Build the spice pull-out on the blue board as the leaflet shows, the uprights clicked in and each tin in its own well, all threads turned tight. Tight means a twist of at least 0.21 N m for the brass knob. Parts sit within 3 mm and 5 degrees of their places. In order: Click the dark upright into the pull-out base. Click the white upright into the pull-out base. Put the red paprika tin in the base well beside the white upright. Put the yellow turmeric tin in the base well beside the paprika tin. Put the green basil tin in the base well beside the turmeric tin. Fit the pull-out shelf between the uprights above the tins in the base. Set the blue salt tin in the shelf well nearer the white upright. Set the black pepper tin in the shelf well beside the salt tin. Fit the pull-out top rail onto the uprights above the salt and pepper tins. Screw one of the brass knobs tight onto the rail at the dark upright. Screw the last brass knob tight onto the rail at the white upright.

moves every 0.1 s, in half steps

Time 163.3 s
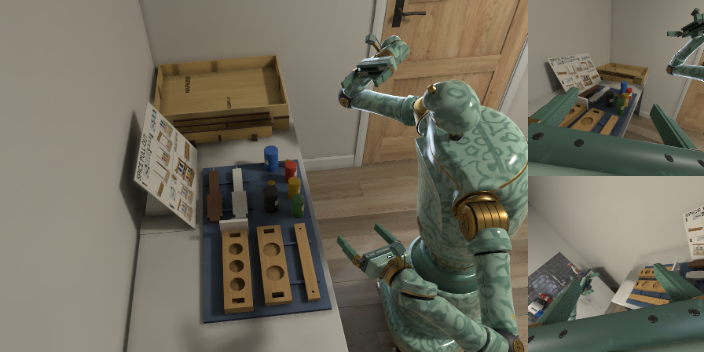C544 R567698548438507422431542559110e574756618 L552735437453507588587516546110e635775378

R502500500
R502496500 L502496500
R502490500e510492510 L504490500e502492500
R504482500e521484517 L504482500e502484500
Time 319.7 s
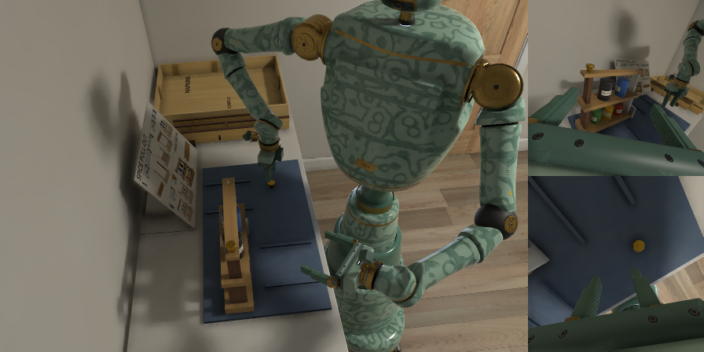C544 R497781538502600498526502596045e465677582 L523731421417511554555500584110e630715427

R505560574500452500500
R504568554500466500500
R503560530500480500500
R502544510
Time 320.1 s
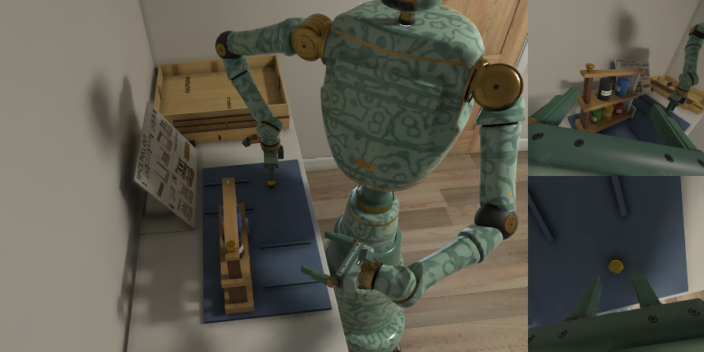C544 R498795550502600498499502600045e468682584 L523731421417511554555500584110e631715427

R502524502
hold
R500500500500500500500
hold
hold
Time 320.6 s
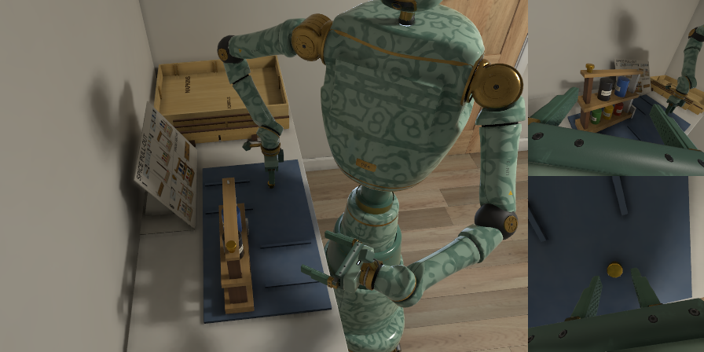C544 R498798550502600498498502600045e468684583 L523731421417511554555500584110e630715427

R500510498
R500524496
R500532498
R500534498
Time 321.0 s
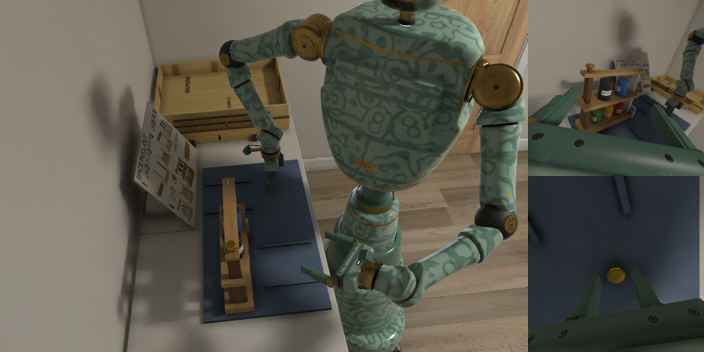C544 R498804550502600498499502600045e470688582 L523731421417511554555500584110e630715427

R500528500
R500522500
R502512500
R500504500
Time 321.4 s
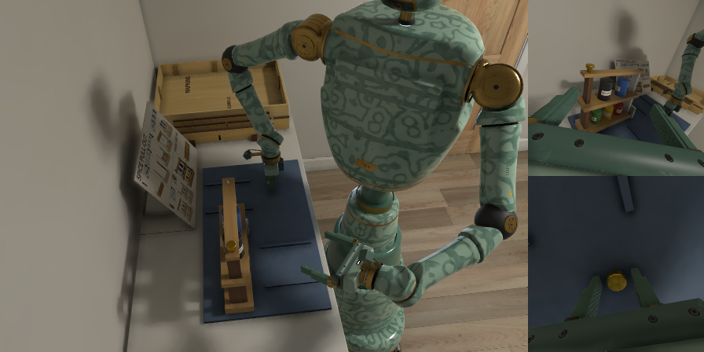C544 R498808549502600498499502600045e471692581 L523731421417511554555500584110e630715427

hold
R500498500500500500460
R500498500500500500460
R500500500500500500469
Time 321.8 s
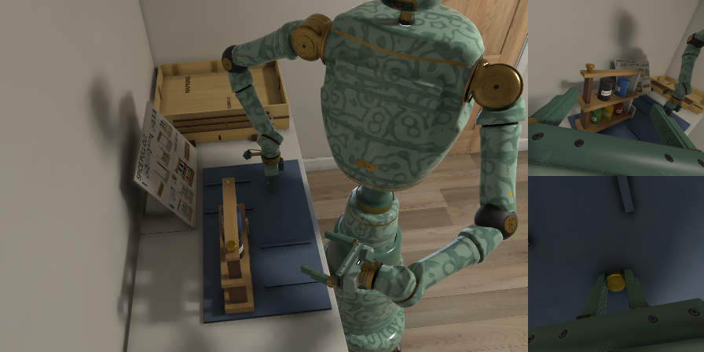C544 R498808549502600498499502600026e471692581 L523731421417511554555500584110e630715427

hold
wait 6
R500480500
R500456498
R498430494500496500500
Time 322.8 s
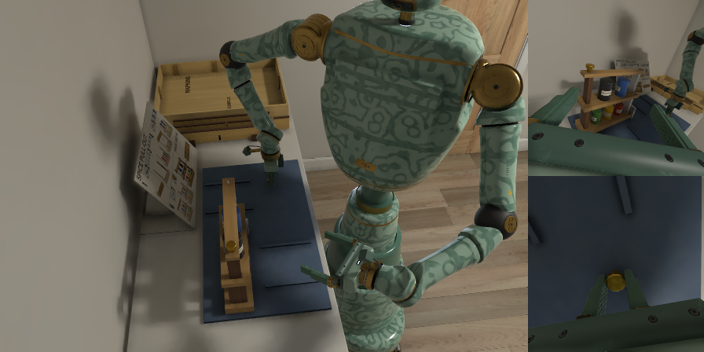C544 R498802549502600498498502600026e470689582 L523731421417511554555500584110e630715427

R497414484500492500500
R493412464500482500500
R488416443500472500500
R487420433500468500500
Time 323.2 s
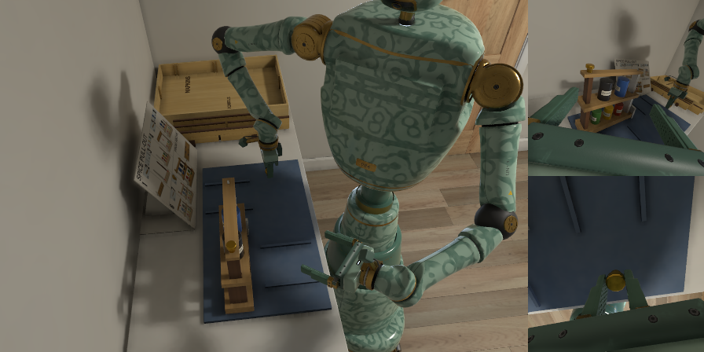C544 R497785542502600498485502599026e465677583 L523731421417511554555500584110e630715427

R485422431500466500500
R485422431500466500500
R485422429500466500500
R485422427500464500500
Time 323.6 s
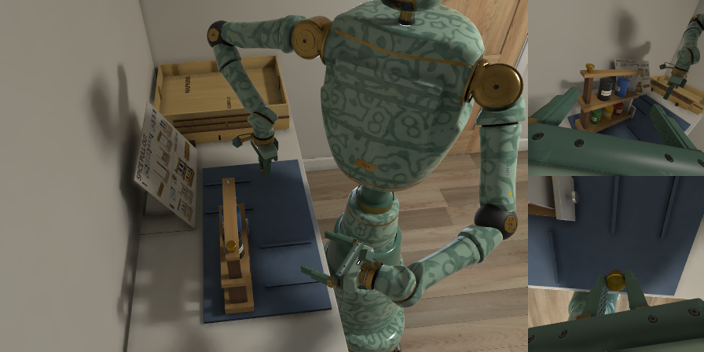C544 R493765526501600498458502591026e462671581 L523731421417511554555500584110e630715427

R485422427500464500500
R487422427500466500500
R487422429500466500500
R485422429500464500500
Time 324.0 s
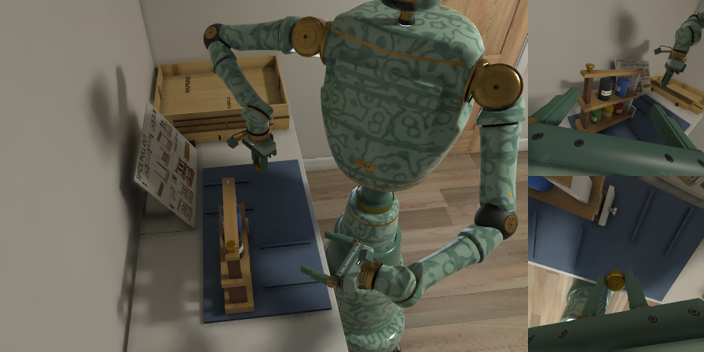C544 R490748511501600498435502576026e460671576 L523731421417511554555500584110e630715427

R485422427498464500500
R485422427498466500500
R481422427500466500500
R469428431500468500500
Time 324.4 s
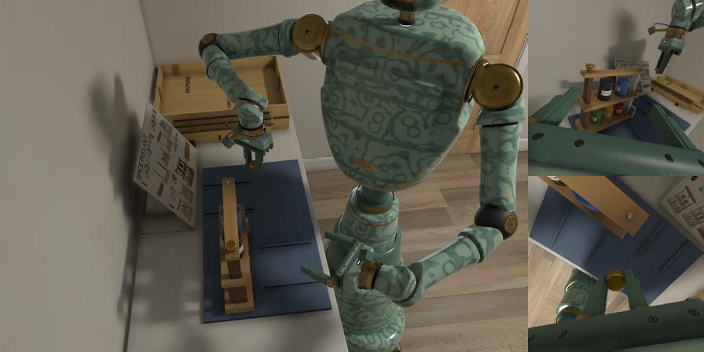C544 R486731497501600498418502557026e457674566 L523731421417511554555500584110e630715427

R452438438500472500500
R432462457500482500500
R419488479
R436510492
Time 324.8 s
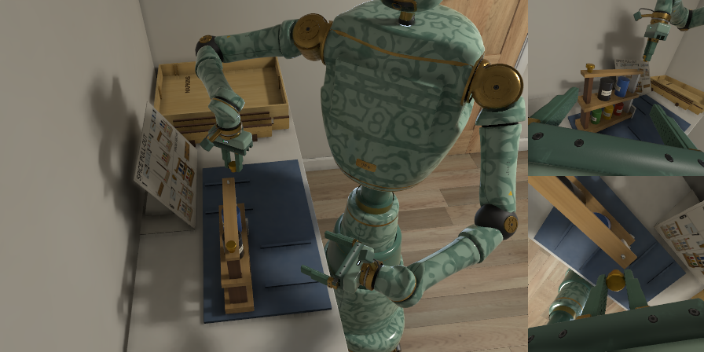C544 R471725489501600498412502547026e455673561 L523731420417511554555500584110e631715427

R462518497
R484512499
hold
R500500502
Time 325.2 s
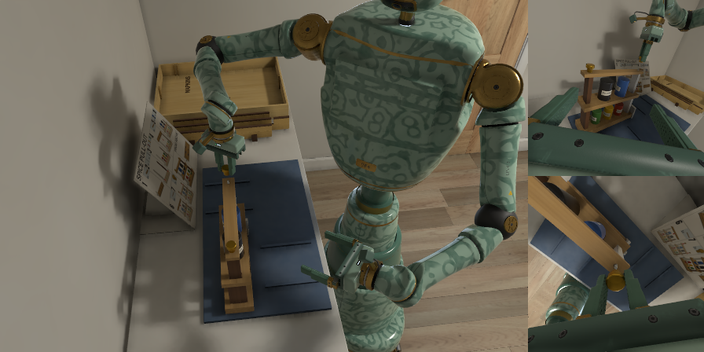C544 R467727488501600498412502547026e455673561 L523731420417511554555500584110e631715427

hold
R500502502
R502514502
R504528502
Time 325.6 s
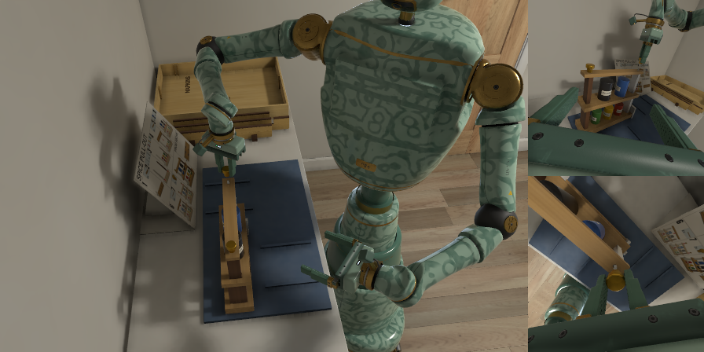C544 R467730488501600498412502547026e455674562 L523731420417511554555500584110e630715427

R504528502
R502522502
R500518500
R500516500
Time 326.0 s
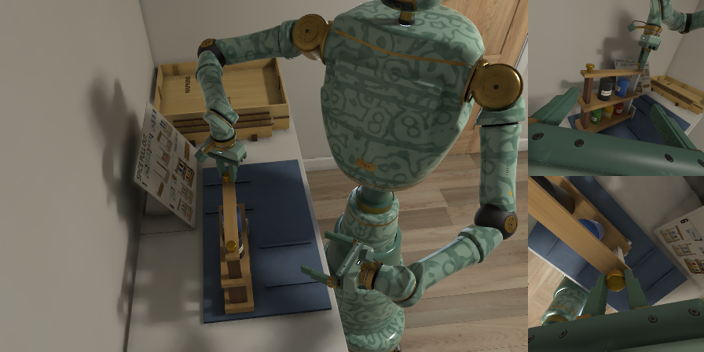C544 R468735488501600498412502547026e456676562 L523731421417511554555500584110e630715427

R502512500
R502518500
R502520500500500500500
hold
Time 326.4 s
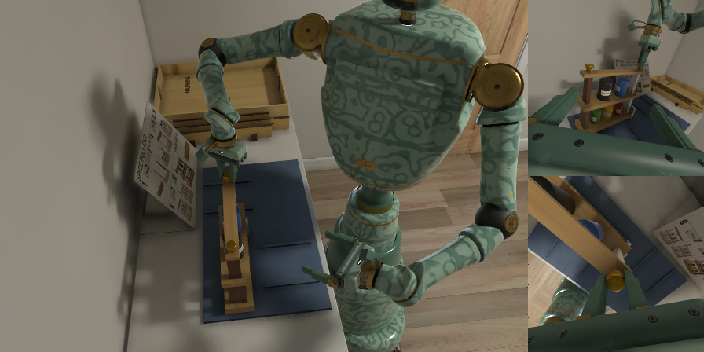C544 R468735488499600496412501548026e456676562 L523731421417511554555500584110e630715427

hold
hold
R500510500
R500502500
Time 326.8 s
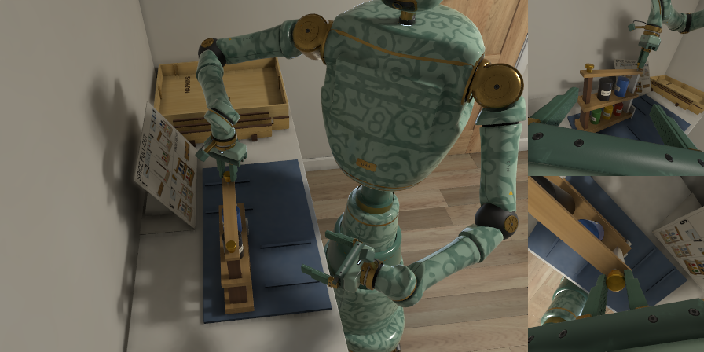C544 R468735489500600497412501547026e456676562 L523731421417511554555500584110e630715427

R500494500
R500488500
R502488500
hold
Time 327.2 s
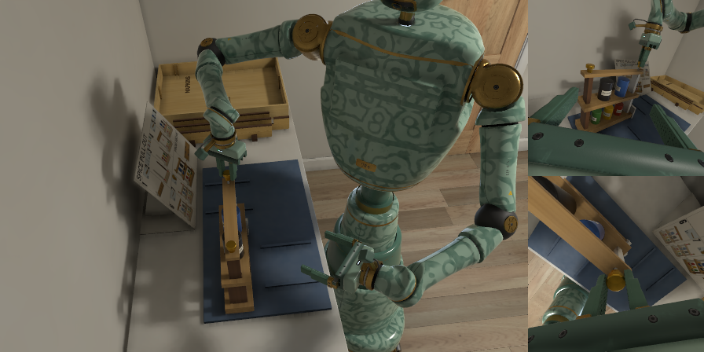C544 R468733488500600497412501547026e456675562 L523731421417511554555500584110e631715427

hold
hold
R500502500502500498500
R500506500504500498500
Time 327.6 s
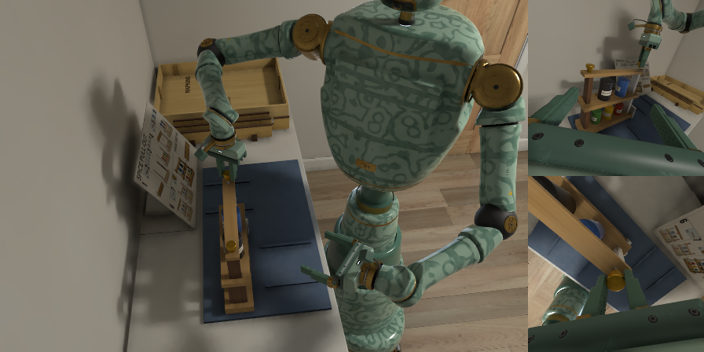C544 R468734488501600498412502547026e456675562 L523731421417511554555500584110e631715427

R500508500
R500510500
R500512502
R502512502
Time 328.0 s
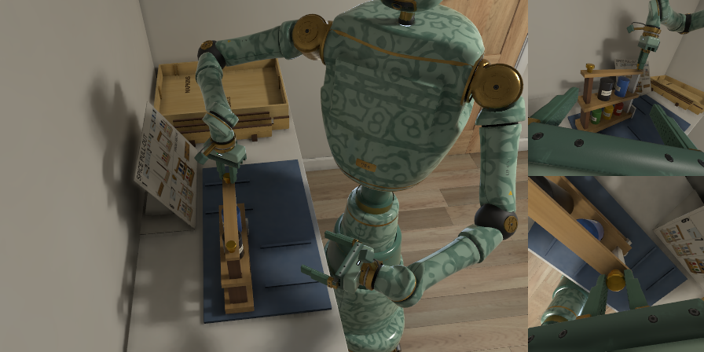C544 R468736488501600499412502548026e456677561 L523731420417511554555500584110e631715427

R502508502
hold
hold
R502504502500546500500
R502504502500594500500
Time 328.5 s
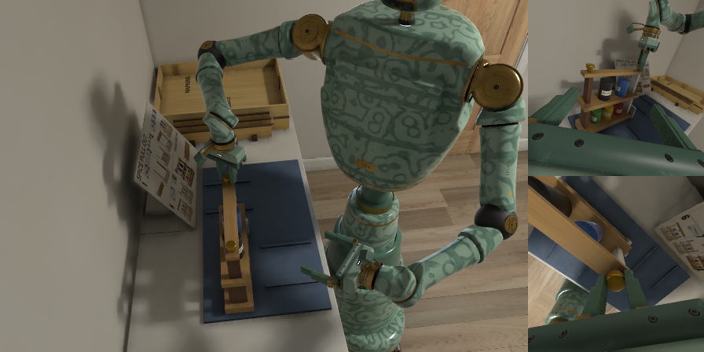C544 R468736488501600499414502551026e456677561 L523731420417511554555500584110e630715427

R504504502500610500500
R504504502500612498500
R502504502500614498500
R504504500498614498500
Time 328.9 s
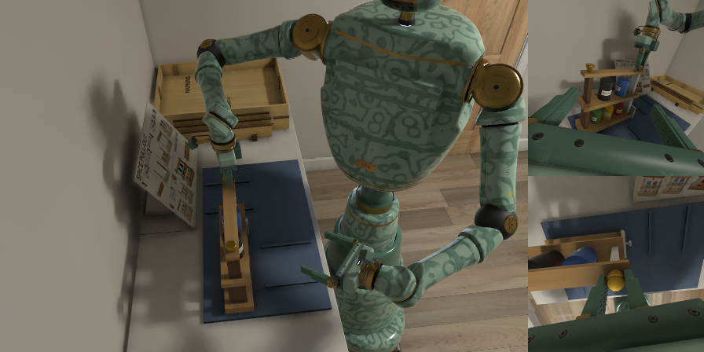C544 R468736488502600498490502599026e456676561 L523731420417511554555500584110e630715427

R502504500498612500500
R502504500498612500500
R502504500498612498500
R502504500498614498500
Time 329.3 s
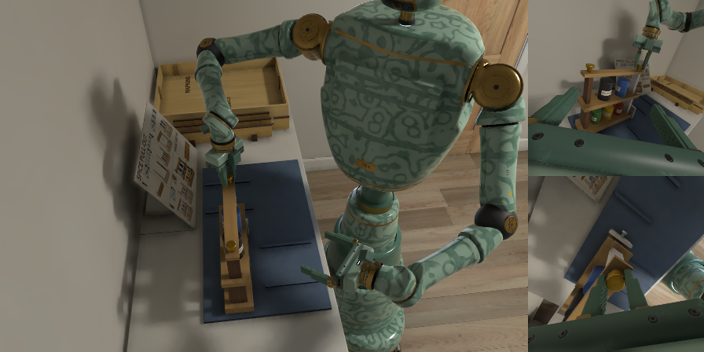C544 R468736488501600497568501574026e456675561 L523731420417511554555500584110e630715427

R502504500498614500500
R502504500498614500500
R500504502498612500500
R500504502498612500500
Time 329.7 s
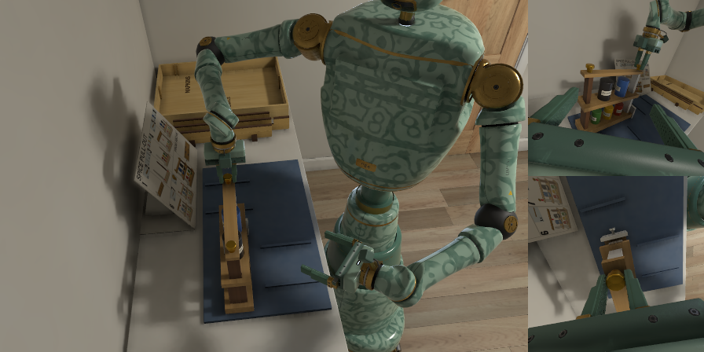C544 R467736487501600496600500508026e455674561 L523731421417511554555500584110e630715427

R500504502500612500500
R500504502500614500500
R502504502498614500500
R502504502498614500500
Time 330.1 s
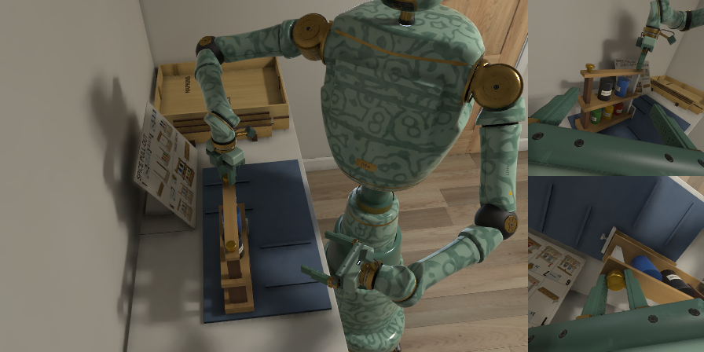C544 R467736488499600496564498424026e455673561 L523731421417511554555500584110e630715427

R500504502498614498500
R502504502498612498500
R502504502498612498500
R502504502498606498500
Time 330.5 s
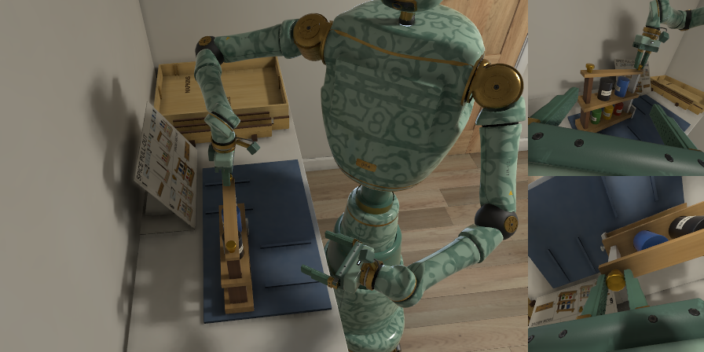C544 R467737488498600498485498401026e455673560 L523731420417511554555500584110e631715427

R502504502498566500500
R502504502498524500500
hold
hold
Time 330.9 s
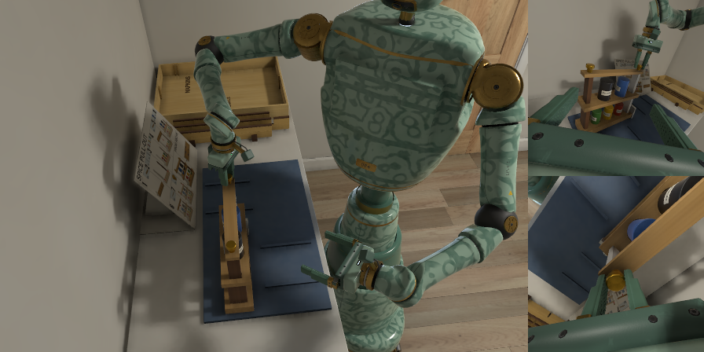C544 R467737488499600499457498410026e455672560 L523731420417511554555500584110e630715427

R500504502498500500516
hold
R500502500
hold
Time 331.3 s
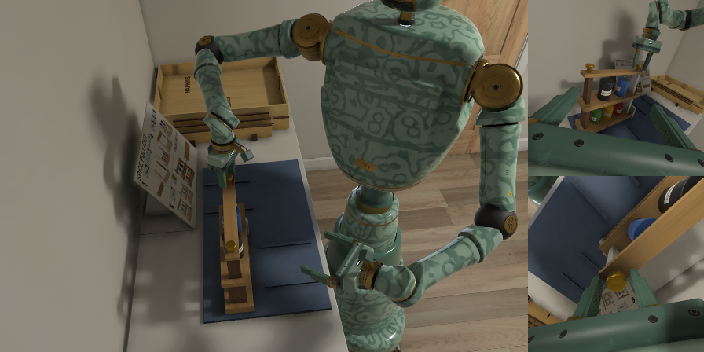C544 R467737488499600498457498410042e455673560 L523731421417511554555500584110e630715427

R502498500500474500500
R502498500500426502500
R500500498500394502500
R500500498502386500500
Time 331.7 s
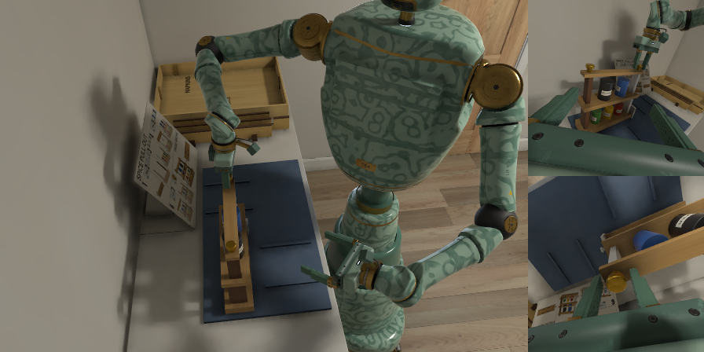C544 R467737488498600497503497400042e455673561 L523731421417511554555500584110e630715427

R502500498502384500500
R502500500500382500500
R502498500500384500500
R502498500500384500500
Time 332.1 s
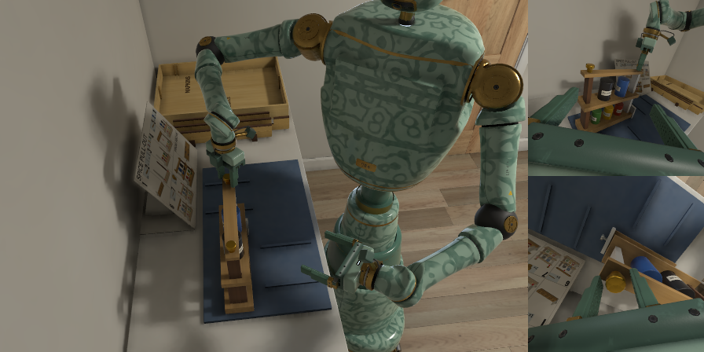C544 R467737487500600496579498439042e455674561 L523731421417511554555500584110e630715427

R502500500502382502500
R502500500502384502500
R502498500500384500500
R502500502500382500500
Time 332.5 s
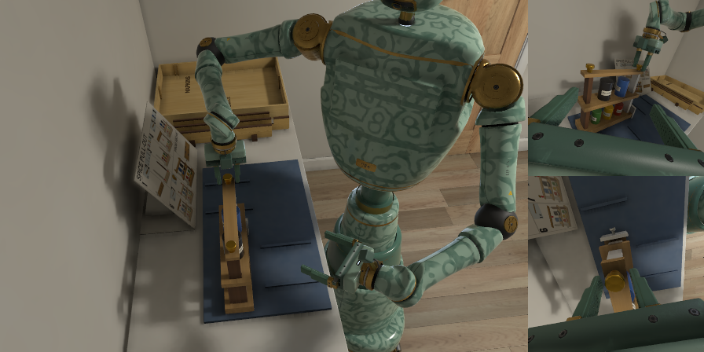C544 R468737487501600496597500523042e456674561 L523731420417511554555500584110e630715427

R502500502502382500500
R502500502502384500500
R502500502500384500500
R502500502500382502500
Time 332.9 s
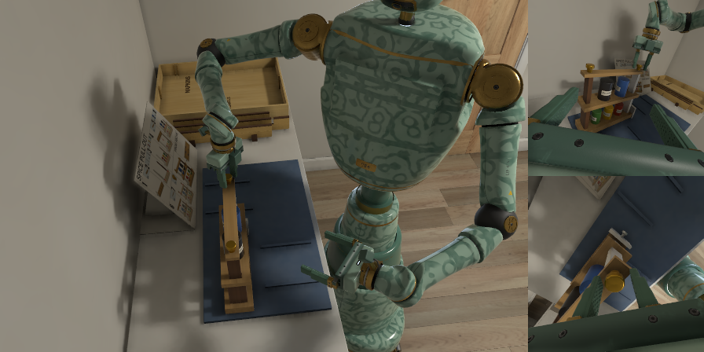C544 R468737488502600497544502590042e456675561 L523731420417511554555500584110e630715427

R500498502500384502500
R500498502500384500500
R500500502500384500500
R500500502500384500500
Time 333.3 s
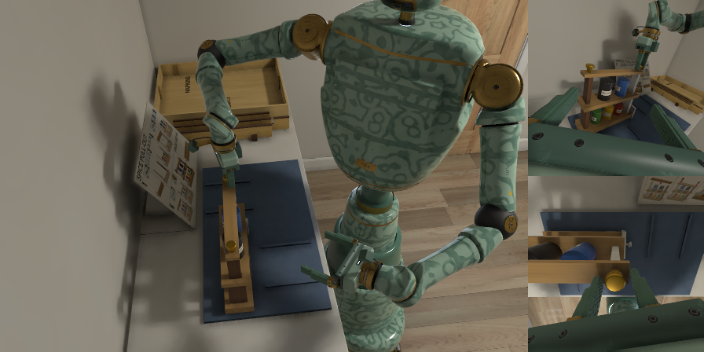C544 R468737488502600498468503595042e456677561 L523731421417511554555500584110e630715427

R498500502502384500500
R498500502502384502500
R498498500500382500500
R500498500500382500500
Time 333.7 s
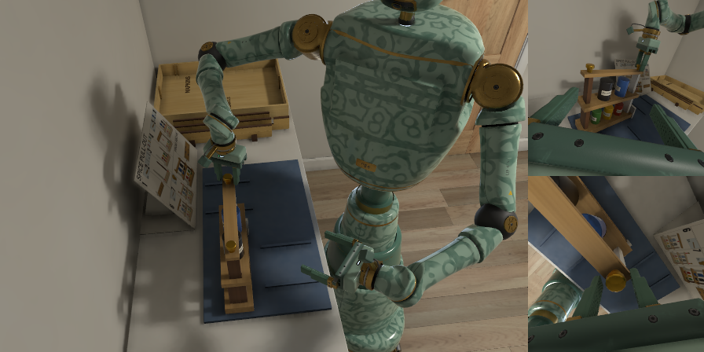C544 R467737488501600499403501525042e456678561 L523731421417511554555500584110e630715427

R500500500500384500500
R500500500500384500500
R500500500500410500460
R500500500500456500460
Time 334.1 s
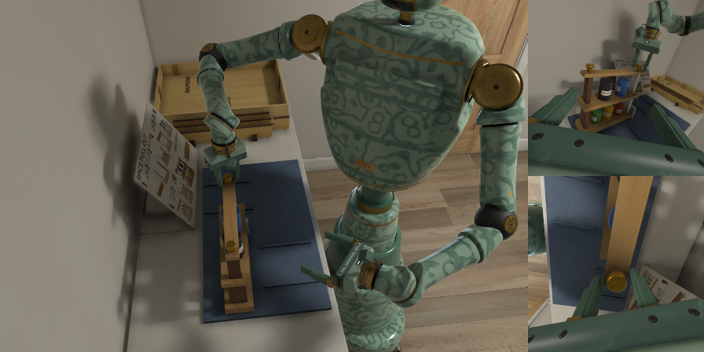C544 R467737488500600499415499447033e457679561 L523731421417511554555500584110e630715427

R500498500500490500466
hold
R502498502500526500500
R502498502500568500500
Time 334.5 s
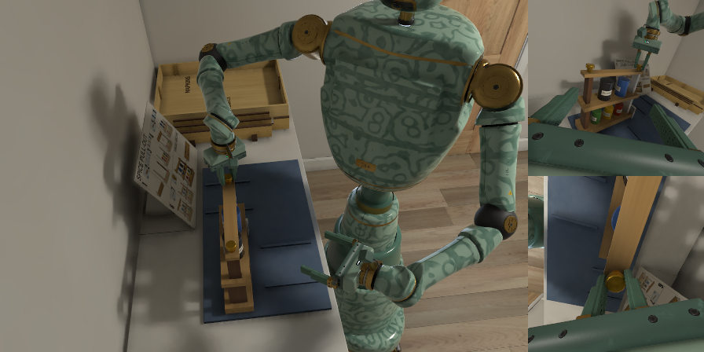C544 R467737488500600499414499449026e457679561 L523731420417511554555500584110e630715427

R504498502500600500500
R504498502500610500500
R504498502500610500500
R504498500500608500500
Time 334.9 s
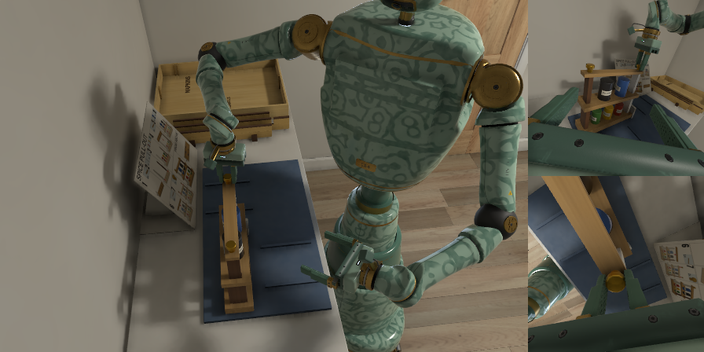C544 R467737488501600499403501525026e456678561 L523731420417511554555500584110e630715427

R502498500498608500500
R502498500498608500500
R502498500500610500500
R502498500500610500500
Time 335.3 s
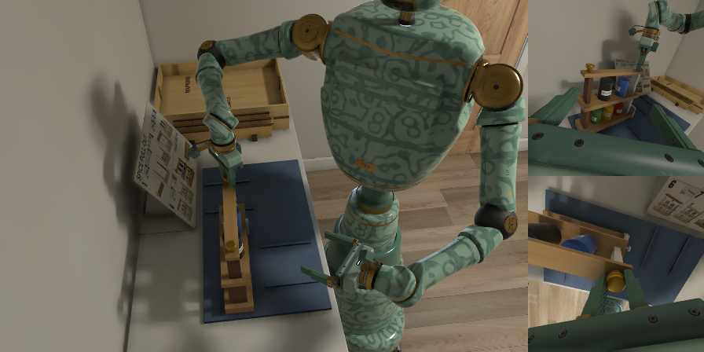C544 R468737488502600498453502588026e456677561 L523731420417511554555500584110e631715427

R502498500498608500500
R502498500498610500500
R502498500498610500500
R502498500498608500500
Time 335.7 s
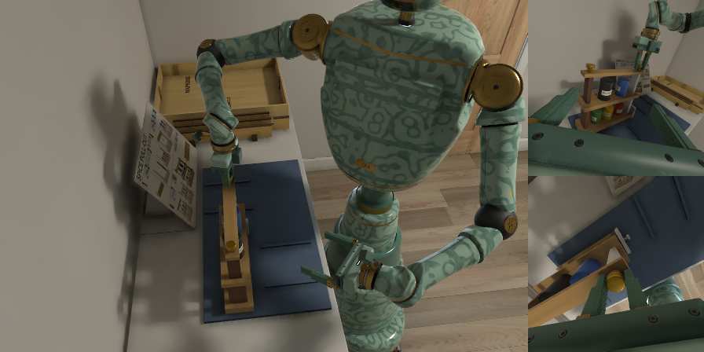C544 R468737488502600498533502594026e456675561 L523731420417511554555500584110e631715427

R502498500498608500500
R500498500498610500500
R500498500498608500500
R500498502498608500500
